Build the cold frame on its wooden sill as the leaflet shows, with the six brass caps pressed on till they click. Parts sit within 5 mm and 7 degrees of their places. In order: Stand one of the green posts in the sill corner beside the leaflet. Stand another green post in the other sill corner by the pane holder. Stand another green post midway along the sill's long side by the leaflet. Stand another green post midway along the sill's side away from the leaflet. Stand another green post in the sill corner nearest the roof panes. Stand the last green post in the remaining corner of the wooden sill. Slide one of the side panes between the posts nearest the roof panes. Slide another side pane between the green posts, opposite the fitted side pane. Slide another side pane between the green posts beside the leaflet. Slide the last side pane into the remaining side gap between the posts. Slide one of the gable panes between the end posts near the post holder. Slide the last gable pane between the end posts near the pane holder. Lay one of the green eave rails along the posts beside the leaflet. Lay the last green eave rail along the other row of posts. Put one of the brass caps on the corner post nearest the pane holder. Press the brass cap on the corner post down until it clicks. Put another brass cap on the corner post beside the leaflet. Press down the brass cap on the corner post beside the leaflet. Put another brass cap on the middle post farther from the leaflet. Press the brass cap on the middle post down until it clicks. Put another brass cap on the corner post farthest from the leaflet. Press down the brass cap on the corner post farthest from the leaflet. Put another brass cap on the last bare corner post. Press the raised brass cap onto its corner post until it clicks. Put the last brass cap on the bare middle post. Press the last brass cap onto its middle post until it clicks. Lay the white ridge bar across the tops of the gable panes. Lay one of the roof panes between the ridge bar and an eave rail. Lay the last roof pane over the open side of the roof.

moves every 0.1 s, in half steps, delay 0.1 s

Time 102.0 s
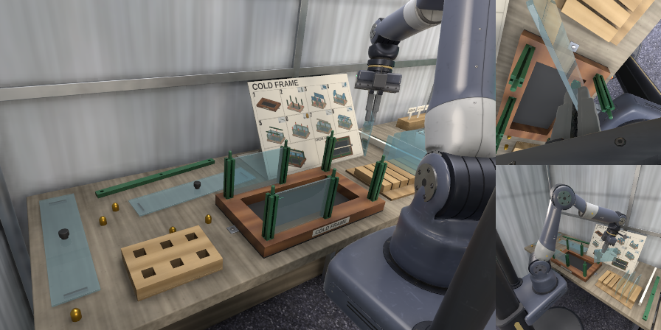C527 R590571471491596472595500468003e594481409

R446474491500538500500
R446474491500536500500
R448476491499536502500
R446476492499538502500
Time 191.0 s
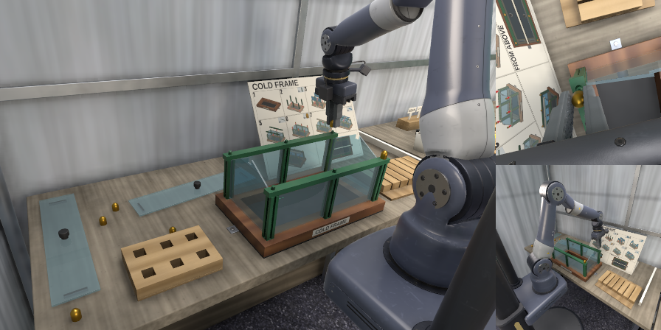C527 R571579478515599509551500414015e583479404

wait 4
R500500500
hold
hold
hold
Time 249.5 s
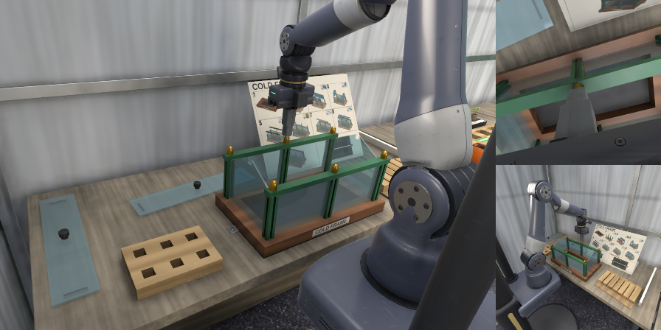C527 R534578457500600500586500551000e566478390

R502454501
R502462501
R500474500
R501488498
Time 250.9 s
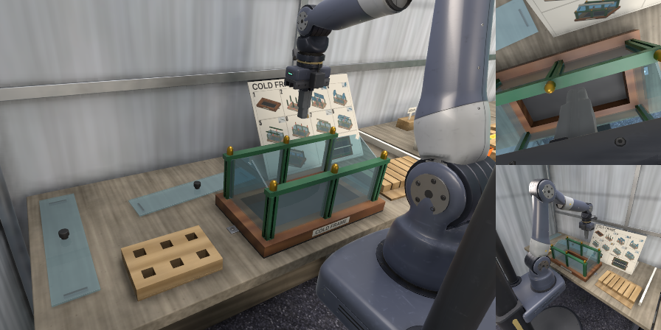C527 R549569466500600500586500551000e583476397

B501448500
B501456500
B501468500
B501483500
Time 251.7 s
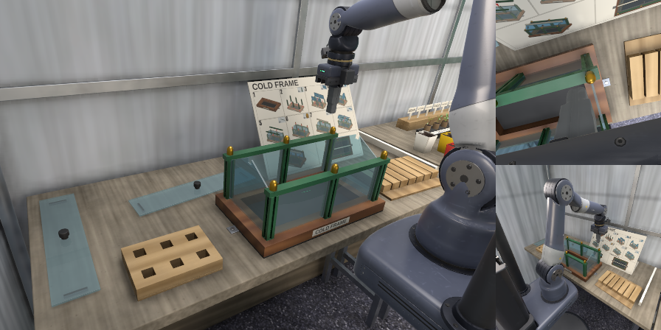C527 R566569477500600500586500551000e600476407

R504500502500500500540
R512502508500500500540
R524504519500500500540
R543508535500500500540
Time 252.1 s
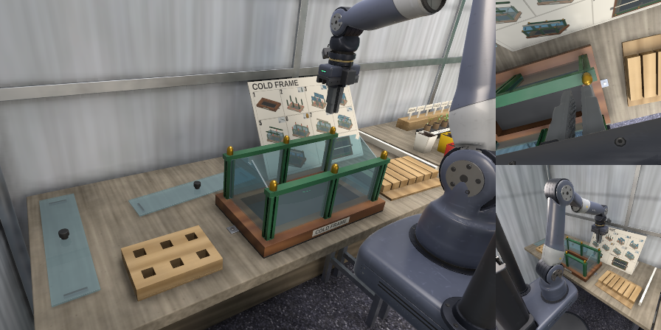C527 R568569479500600500586500551019e600477409

R558512549500500500540
R569516559500500500536
R573516564
R576516567
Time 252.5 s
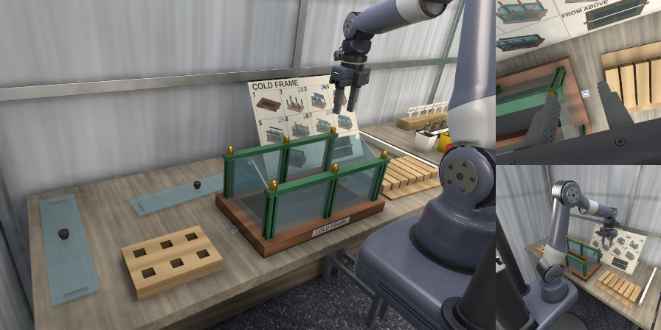C527 R583572491500600500586500551055e603479417

R574516566502502501500
R575518565
R577516565501502498500
R577516565
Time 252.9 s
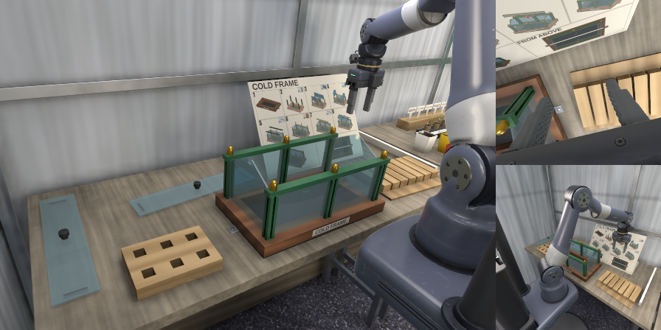C527 R599576506500600500587500550064e607485429

R575516565
R577518565502502501500
R575518565
R575518565
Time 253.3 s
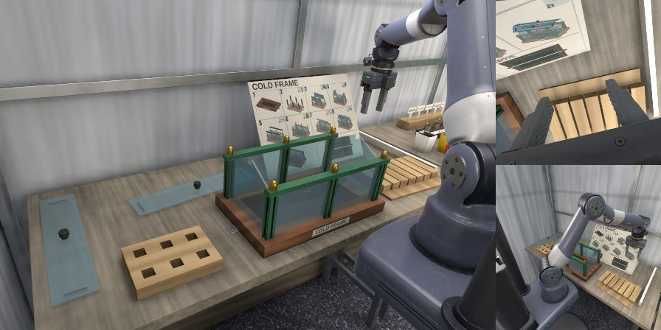C527 R616580520500600500587500549064e613493441

R574518566
R573518564
R573520564
R562520554
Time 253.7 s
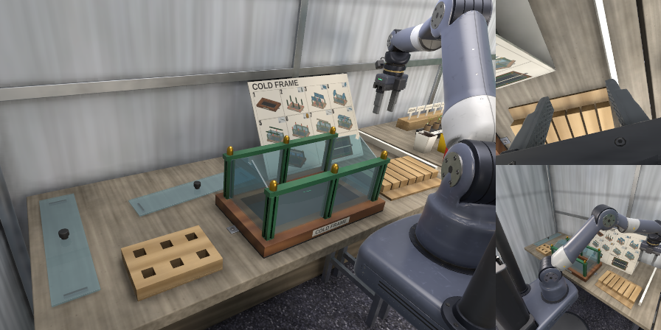C527 R632584535500600500587500549064e621506453

R550518543501502498500
R535516529
R521514515
R508508506
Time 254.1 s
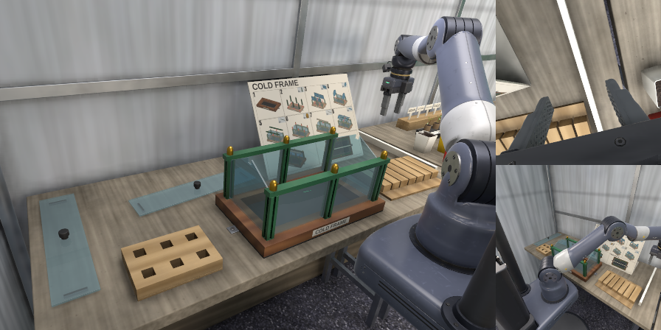C527 R640588542500600500587500548064e625516460

hold
R499498497
hold
hold
hold
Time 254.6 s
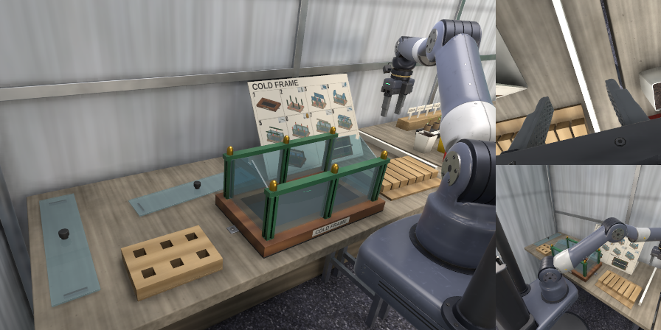C527 R641589542500600500587499548064e625516460

R499498497
R497498496
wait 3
R501508498500500500468
R502520496
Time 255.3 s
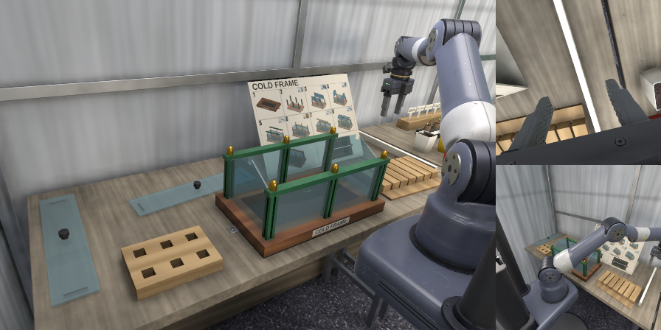C527 R640589542500600500587499548064e625516460

R505536489
R510548480
R515556470
R518560464
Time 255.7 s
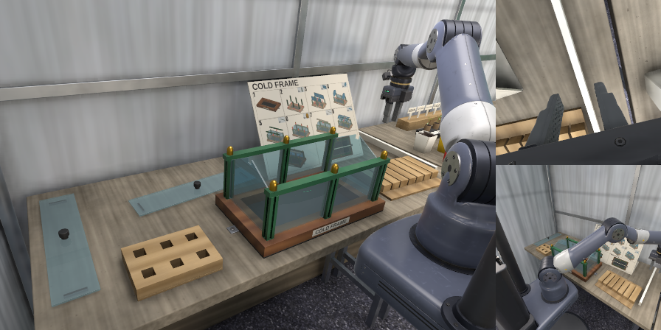C527 R642598540500600500587499549032e627516460

R514554471
R509548482
R503546490
R500548496
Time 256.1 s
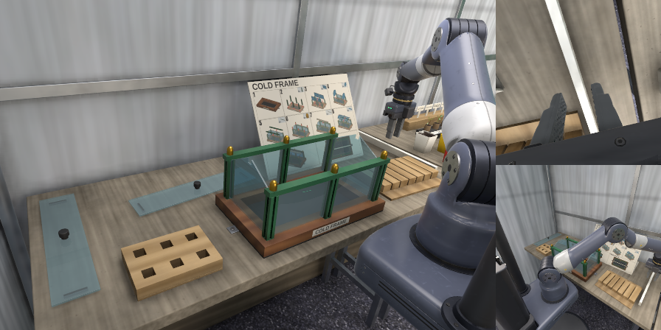C527 R645610534500600500587500549032e628517460

R500540500
R500534500
R499526497
R499518497
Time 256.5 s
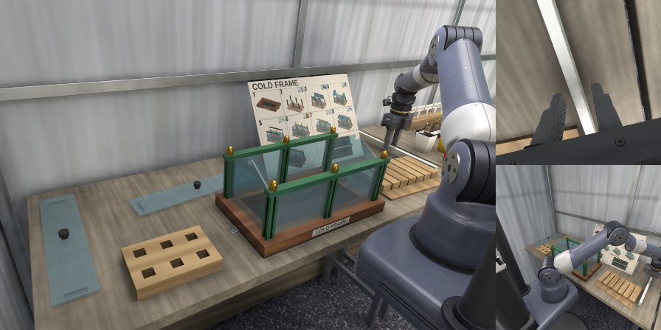C527 R645619535500600500587500549032e629521462

hold
R501500498
R501498498500500500468
hold
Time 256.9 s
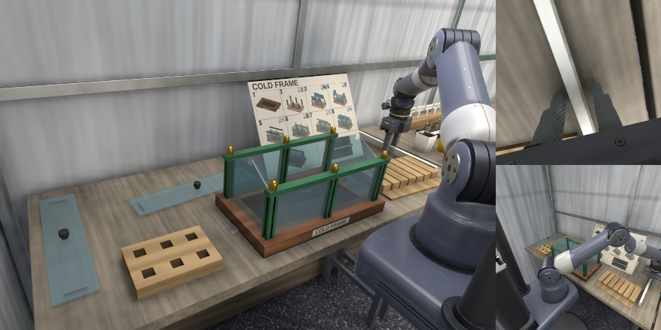C527 R645621535500600500587499549032e629521462

R499500497
hold
hold
hold
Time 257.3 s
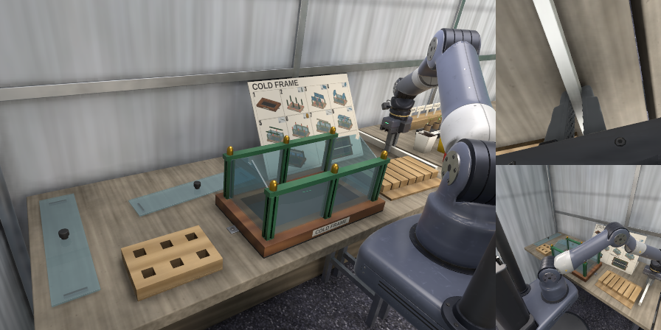C527 R645621534501600500587499549011e629521462

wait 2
R501490498
R501478498
R500458500502502501500
R499438497502504501500
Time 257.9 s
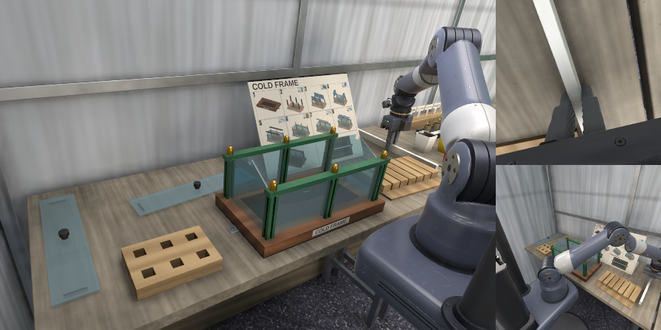C527 R645617535500600500588500548011e628519461

R496414494499508502500
R490396488498514504500
R480390481498520504500
R472396470498526504500
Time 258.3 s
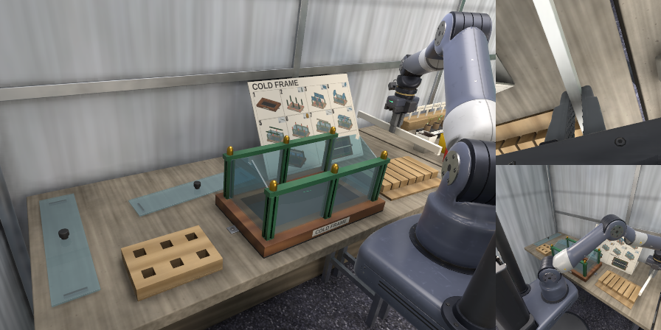C527 R642596532498600500592502539011e627509455

R459406457497532505500
R446422446496536507500
R436434436498538508500
R430448429499536506500
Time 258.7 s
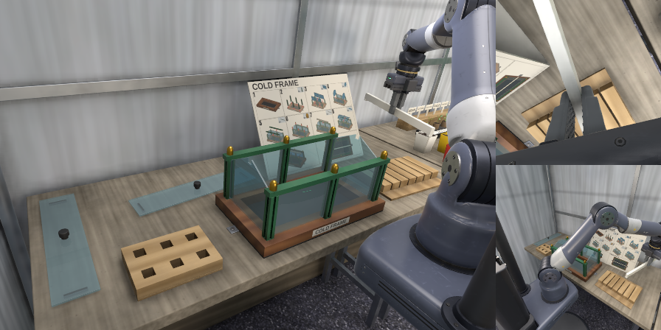C527 R631579522493600500599506513011e622495442

R426464425499536506500
R424474424498536508500
R421478422500538509500
R422482423501536507500
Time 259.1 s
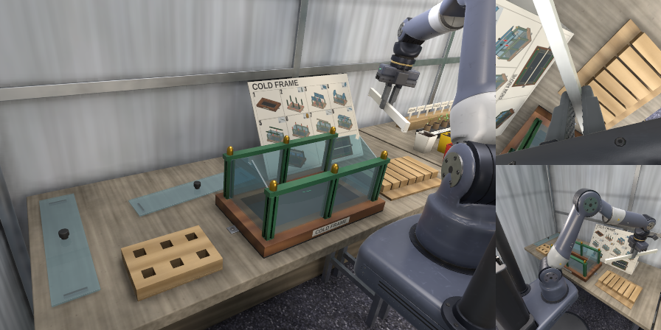C527 R614573505488599502598512485011e615483426

R422482423501536507500
R424482424501536507500
R424482424501538507500
R423482426503538508500
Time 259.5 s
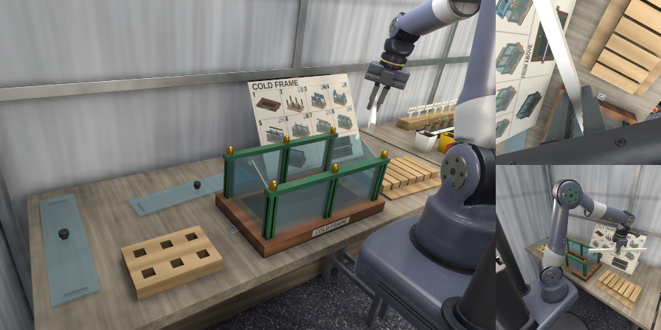C527 R597569489485599508589517458011e611476408

R423482426504536506500
R424480424504536506500
R424480424504538506500
R426482425504538506500
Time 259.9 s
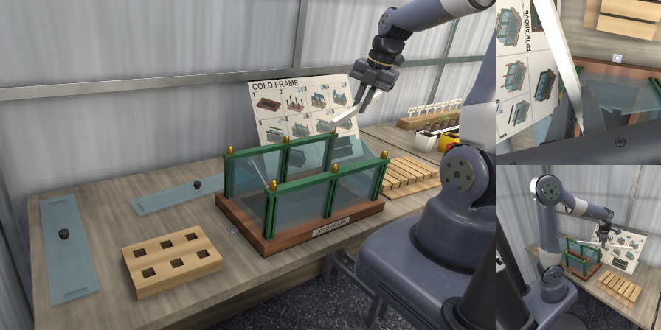C527 R580566473484597515573522436011e610472390

R426482425504534506500
R425482426504532506500
R423486426503526504500
R423490426503520504500
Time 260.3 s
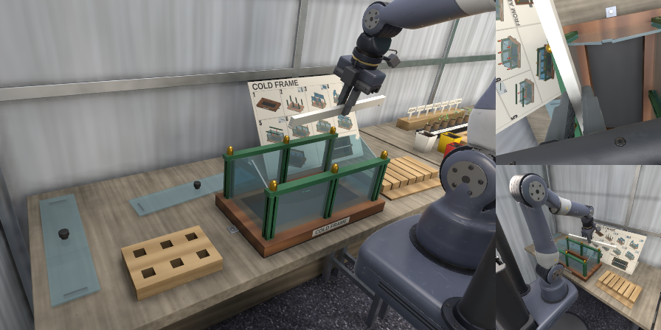C527 R563562456485596523555527421011e615472379

R426500425501514503500
R429514428499508502500
R440534441
R455548455
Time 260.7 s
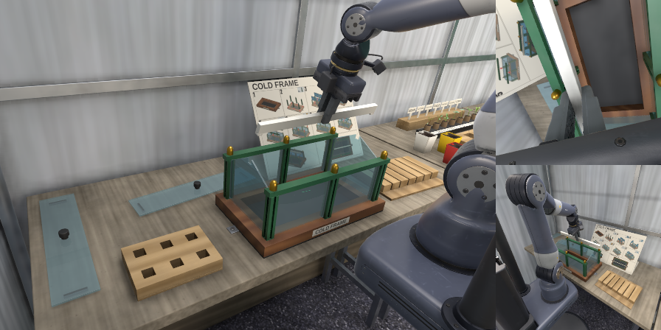C527 R548566441486596524549528417011e616472380

R474544476
R491534491
R498518499
hold
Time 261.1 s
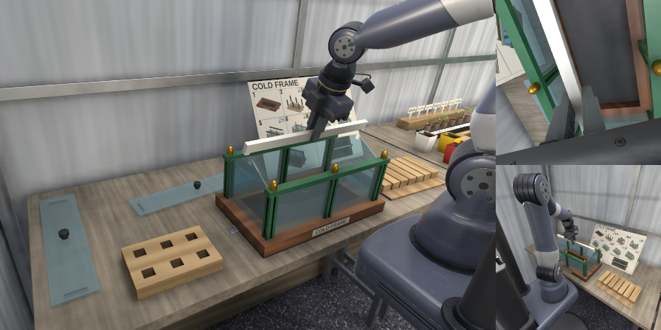C527 R545573437485596524549528417011e612472383

hold
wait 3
R503498504
hold
R504500502
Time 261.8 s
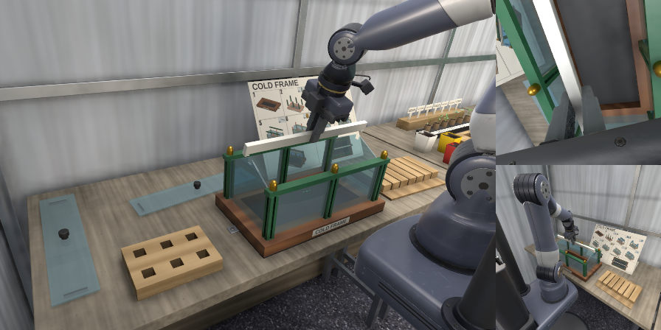C527 R545573438485596524549528417011e612472383

hold
hold
R502506501
R502514501
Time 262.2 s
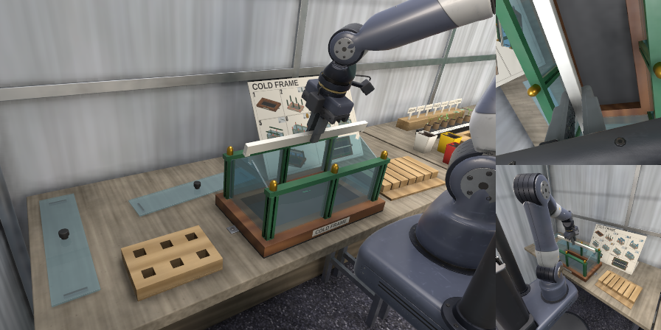C527 R545574438485596524549528417011e612472383

R500516500
R500512500
R504508497
R505504494498500499500
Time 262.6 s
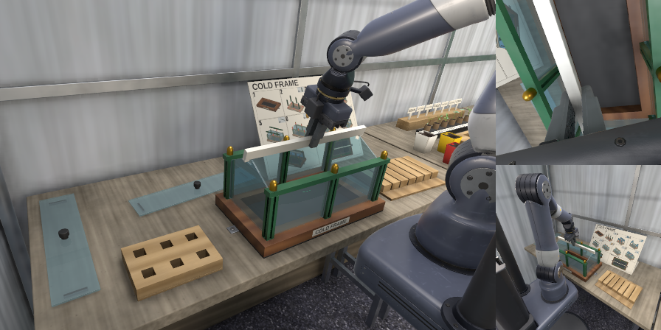C527 R545577438486596524549528417011e610472385

R504504496488500492500
R503506499474500485500
R499508502469500482500
R499508502471500483500
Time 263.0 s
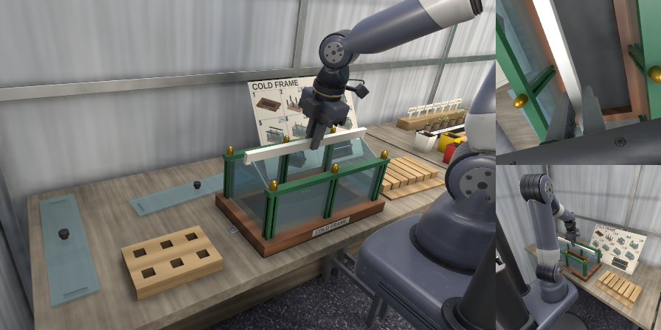C527 R545578437494599509551510414011e604473390

R502504501481500488500
R502500501
hold
hold
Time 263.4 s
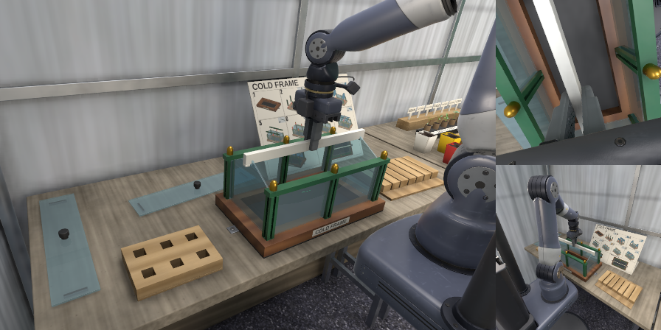C527 R545579437500600500551500414011e600474393

R502502501
R502506501
hold
hold
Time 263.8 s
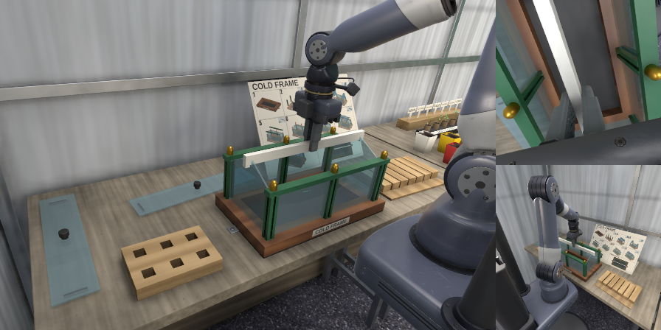C527 R545580437499600500551500414011e599474393

R502500501500500500515
hold
hold
hold
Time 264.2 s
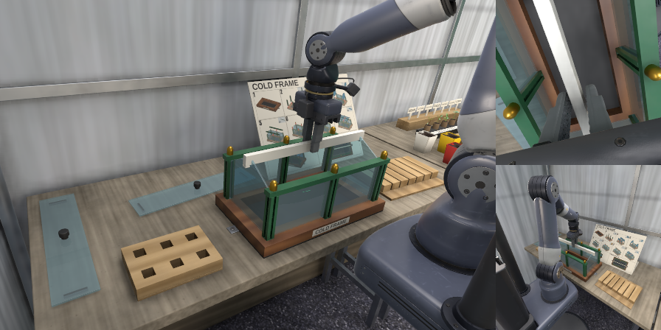C527 R545580437499600500551500414026e599474394

hold
R502490501
R500478500500500500514
R497460501500496500500
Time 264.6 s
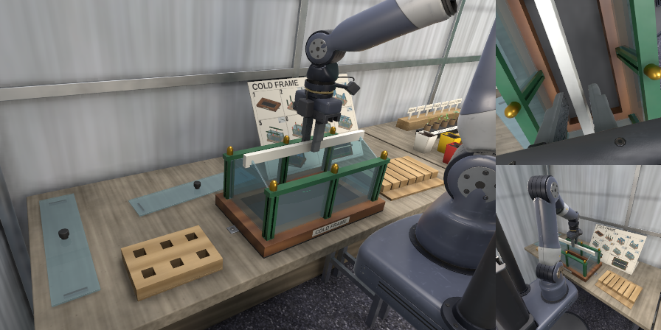C527 R545578438500600500551500414035e600473393

R490446502499492502500
R470442507499482502500
R452452512498470504500
R445474512496464503500
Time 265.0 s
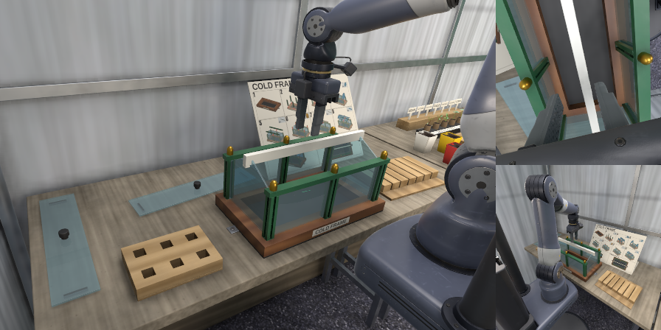C527 R539567439498600499562501422040e600473392

R445494511496464503500
R447508512496464503500
R450514511496464503500
R452518512496464503500
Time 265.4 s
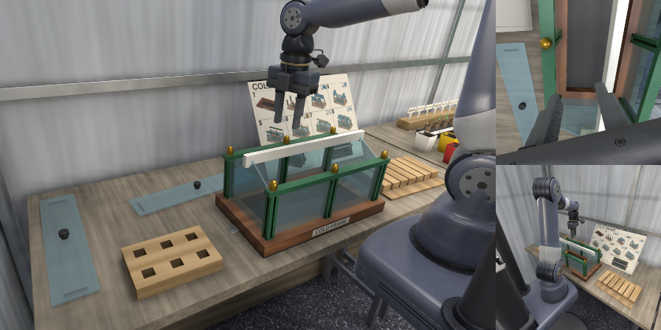C527 R527567441497600496581500441040e591476398

R452520512498464504500
R453522510496464504500
R455522509496464503500
R457524510496464503500
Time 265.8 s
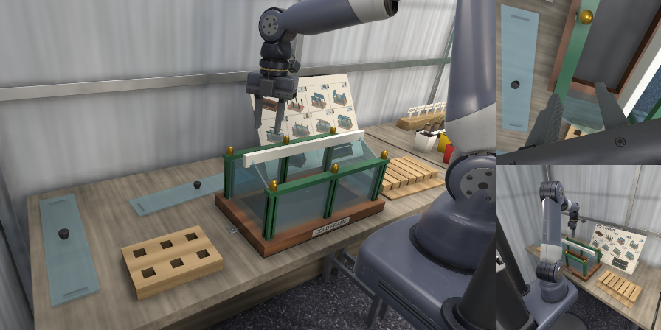C527 R516572444497600493594500466040e581480404

R455524509496464503500
R457524510495466502500
R458524508496466500500
R457526510497464501500
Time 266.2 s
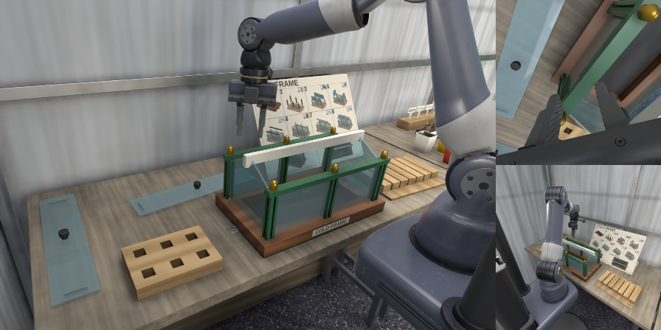C527 R506578446499599489600500493040e571486410

R457526510497464501500
R458524508496466500500
R458524508496464500500
R459526511496464500500
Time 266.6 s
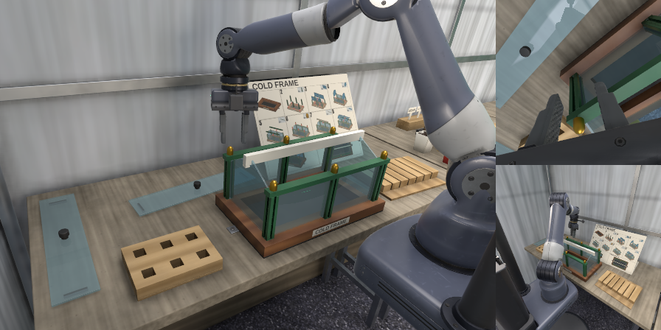C527 R496584448503599486598500520040e561495415

R459528511496464500500
R460532509496464500500
R458536508496464498500
R452548512498466499500
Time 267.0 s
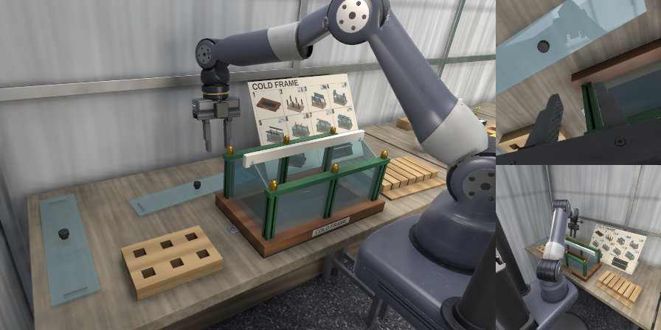C527 R486591450509598484589500546040e550507419

R446560513498472499500
R453564512498482499500
R467564508
R485548504
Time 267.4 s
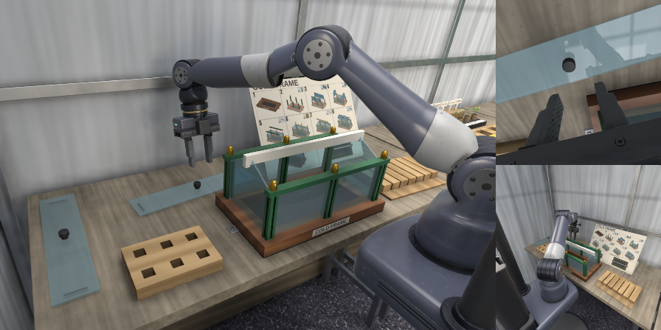C527 R476605453512598484581499559040e540524422

R495532502
R500514500
hold
R503498499
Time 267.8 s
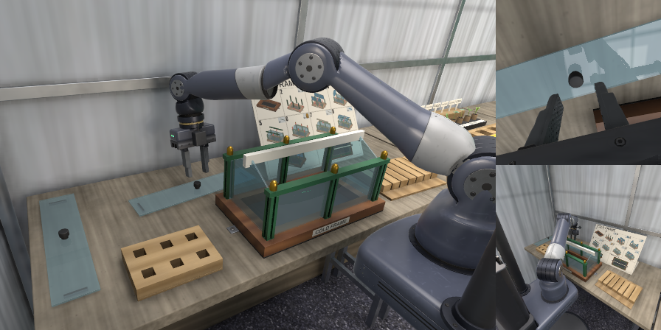C527 R475609453512598484581500558040e539527423

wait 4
R504496497
hold
hold
hold
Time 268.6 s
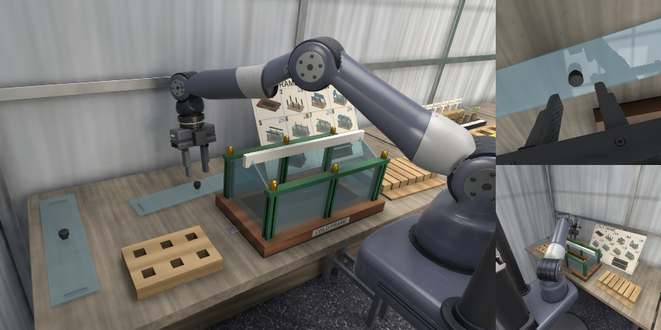C527 R475609453511598484581500558040e539527423

R502510501
R502524501
R502534501499498502500
R502538501
R503532499500500500500
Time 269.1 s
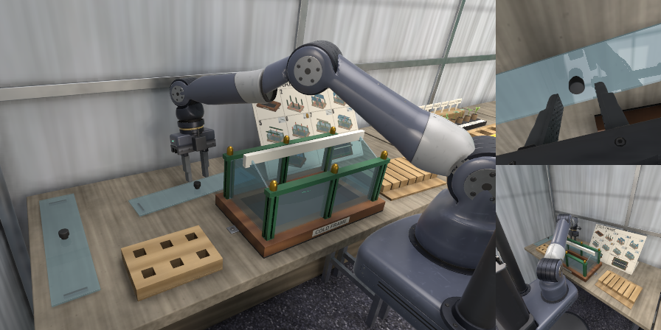C527 R475615453511598484581500559040e538530424

R501522498
R501510498
hold
R503498499
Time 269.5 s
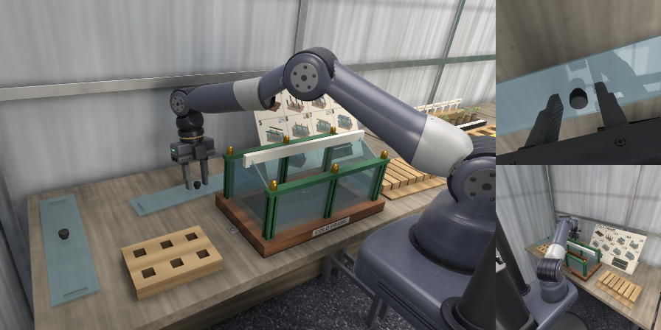C527 R475620453511598484581500559040e537532424

R502496501500500500460
R503498499
R503500499
hold
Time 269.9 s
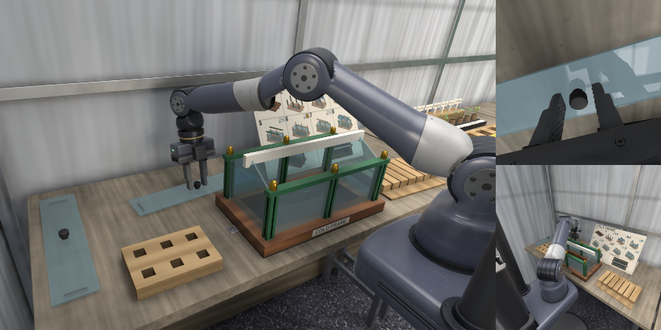C527 R475620453512598484581500559025e537532424

hold
hold
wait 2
R503490499
R503478499
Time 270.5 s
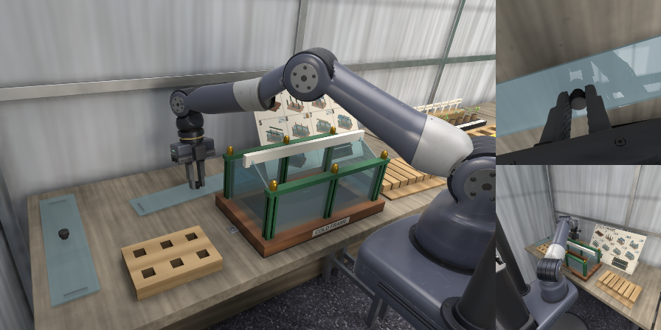C527 R475619453512598484581500559019e537532424

R503456499
R503436499
R503414499
R503398499
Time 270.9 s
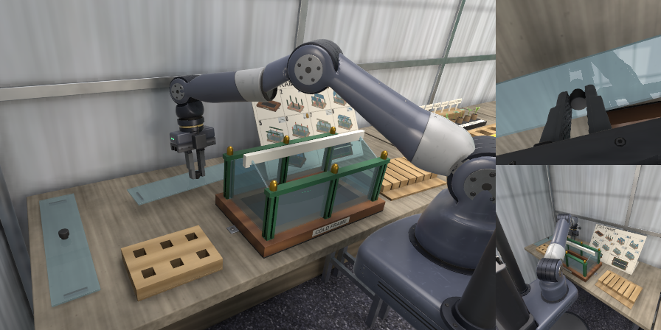C527 R475606453511598484581500559019e539526423

R507390499
R515388496
R528392489
R542398483
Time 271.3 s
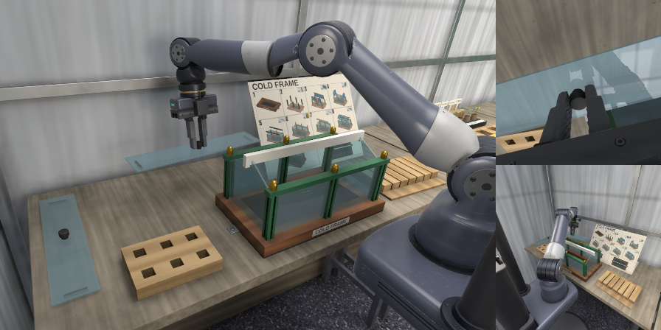C527 R478583452511598484581500559019e544515420

R561412477
R576428473502500501500
R587446470506502505500
R594464469513502509500
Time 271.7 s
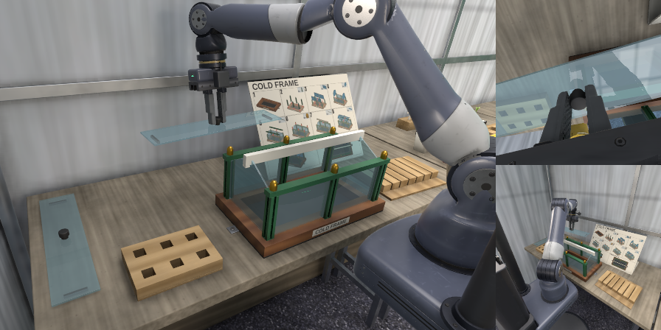C527 R493568446509599486581500558019e560495413

R599478467520504514500
R599488467525504517500
R601492468527504518500
R601492468529506519500
